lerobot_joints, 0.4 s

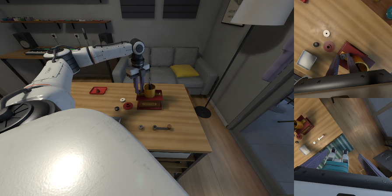R joints 153 10 -116 76 -29 99 -124, 370 -40 435, 0 0 -100, 0 -100 0, 128. L joints 93 76 -90 94 91 -94 107, 434 462 121, -1 0 -100, 100 -3 -1, 30. Torso joints 392. Base. Head 47 42. Camera 127 61 508, 51 54 -67, 73 -68 0
{"right_j1.pos": 153.2, "right_j2.pos": 9.9, "right_j3.pos": -115.9, "right_j4.pos": 75.7, "right_j5.pos": -28.6, "right_j6.pos": 99.2, "right_j7.pos": -124.3, "right_grip.pos": 100, "left_j1.pos": 93.3, "left_j2.pos": 75.9, "left_j3.pos": -89.8, "left_j4.pos": 94.2, "left_j5.pos": 91.1, "left_j6.pos": -93.7, "left_j7.pos": 106.7, "left_grip.pos": 23, "t1.pos": 392.5, "forward.pos": 0.0, "left.pos": 0.0, "turn_left.pos": 0.0, "pan.pos": 47.0, "tilt.pos": 42.0}

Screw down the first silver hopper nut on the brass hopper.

{"right_j1.pos": 153.2, "right_j2.pos": 10.0, "right_j3.pos": -116.0, "right_j4.pos": 75.9, "right_j5.pos": -28.6, "right_j6.pos": 99.1, "right_j7.pos": -124.2, "right_grip.pos": 100, "left_j1.pos": 92.9, "left_j2.pos": 75.9, "left_j3.pos": -89.6, "left_j4.pos": 94.1, "left_j5.pos": 91.1, "left_j6.pos": -93.4, "left_j7.pos": 124.0, "left_grip.pos": 0, "t1.pos": 393.4, "forward.pos": 0.0, "left.pos": 0.1, "turn_left.pos": 0.0, "pan.pos": 47.0, "tilt.pos": 42.0}
